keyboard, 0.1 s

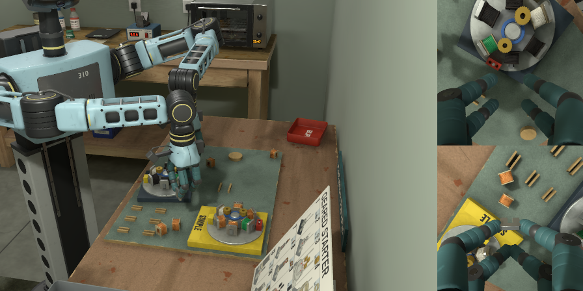R -91 612 944, 0 100 1, -48 -1 88, 18, tips 19 -17 130, 19 18 131, -19 5 130, -19 -4 131. L -94 619 1148, 1 100 0, -51 0 86, 30, tips 19 23 131, 19 -23 131, -19 -23 131, -19 23 131. Base. Camera 733, 0 46 89, 100 1 0

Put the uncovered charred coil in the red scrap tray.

R> x15 L> a1 f1 w1
